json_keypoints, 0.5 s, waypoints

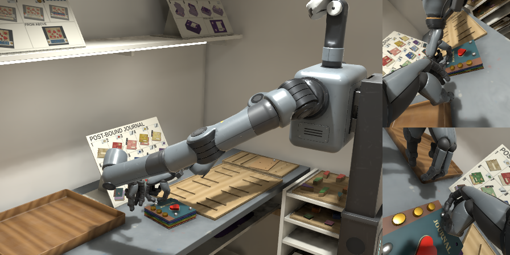R 608 181 48, 3 3 -100, 94 33 4, 0, tips 17 34 108, 25 54 109, 6 44 75, -13 40 67. L 604 308 87, -1 0 -100, -18 98 0, 29, tips 17 -24 124, 26 -70 125, 6 -70 124, -13 -40 67. Base. Camera -353 1505 806, 50 -82 -27, -85 -53 3
{"right": {"points": [603.6, 177.5, 167.9, 598.2, 177.2, 47.6, 617.0, 183.9, 48.4], "thumb": [17.4, 34.4, 107.5], "index": [24.5, 53.6, 109.3], "middle": [5.6, 43.7, 75.0], "ring": [-13.1, 40.3, 66.6]}, "left": {"points": [605.2, 307.7, 206.7, 599.9, 332.2, 86.7, 608.9, 283.6, 86.6], "thumb": [16.5, -23.9, 123.6], "index": [25.6, -69.7, 124.8], "middle": [5.6, -70.0, 124.5], "ring": [-13.1, -40.3, 66.9]}, "base": [0.0, 0.0, 0.000]}

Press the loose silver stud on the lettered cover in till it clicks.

{"right": {"points": [603.2, 176.9, 152.1, 597.8, 176.7, 31.8, 616.6, 183.3, 32.6], "thumb": [17.2, 40.5, 107.4], "index": [24.7, 50.7, 109.3], "middle": [5.6, 43.8, 74.7], "ring": [-13.1, 40.3, 66.7]}, "left": {"points": [605.1, 307.6, 206.8, 599.8, 332.1, 86.8, 608.8, 283.4, 86.7], "thumb": [16.6, -24.0, 123.7], "index": [26.1, -70.3, 124.8], "middle": [5.6, -70.3, 125.1], "ring": [-13.3, -40.0, 66.3]}, "base": [0.1, 0.0, 0.000]}
